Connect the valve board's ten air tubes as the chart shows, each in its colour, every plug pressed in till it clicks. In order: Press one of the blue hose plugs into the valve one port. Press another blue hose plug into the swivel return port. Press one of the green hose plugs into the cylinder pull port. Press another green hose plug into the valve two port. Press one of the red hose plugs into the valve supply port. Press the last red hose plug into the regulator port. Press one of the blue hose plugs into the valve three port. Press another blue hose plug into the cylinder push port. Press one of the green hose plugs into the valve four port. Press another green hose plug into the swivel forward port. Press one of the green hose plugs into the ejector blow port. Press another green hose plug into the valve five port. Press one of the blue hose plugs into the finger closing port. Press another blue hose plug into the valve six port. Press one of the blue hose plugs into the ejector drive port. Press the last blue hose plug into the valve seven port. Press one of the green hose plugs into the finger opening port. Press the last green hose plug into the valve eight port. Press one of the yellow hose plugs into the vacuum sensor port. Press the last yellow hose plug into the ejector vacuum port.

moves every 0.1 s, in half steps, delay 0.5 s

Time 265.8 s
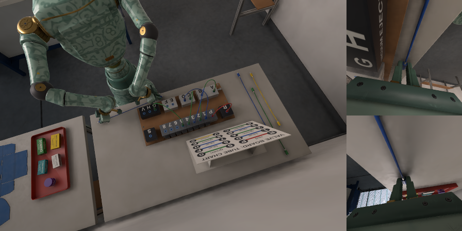C571 R368743322447581477539500408012e335662336 L463743362545587518462501592012e461652406

R504430500520498468500 L488430497475494527500
R503426496528498460500 L486424498466492536500e584466573
R506426493530498455500 L479424499463490542500e585480586
R506428490530496450500 L471426500462490545500e580496593
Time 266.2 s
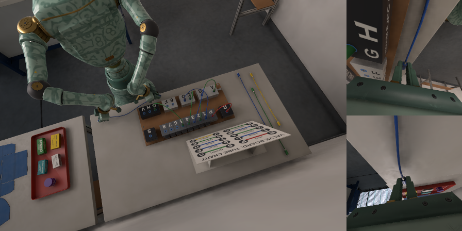C571 R369736323449583478540500408012e333657335 L461736361542589515461503592012e464647407

R509434487529496449500 L464434499464490546500e566512588
R511442486531496448500 L458440500465490548500e556524584
R519454489529496449500 L452450496466490549500e542532575
R527462492527498450500 L445462495467490551500e530542563
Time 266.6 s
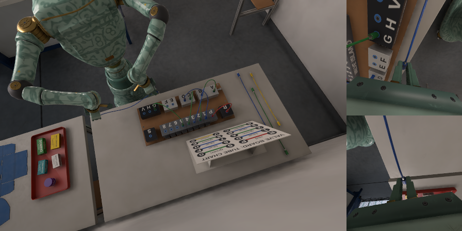C571 R371720322474596494542505409012e315651332 L458720361520598495455513588012e480638422

R539472497525498450500 L433472490469492552500
R546482504523498451500 L423482483472494549500
R553490508522498449500 L415488476475494550500
R553492510522498449500 L413490475475494550500
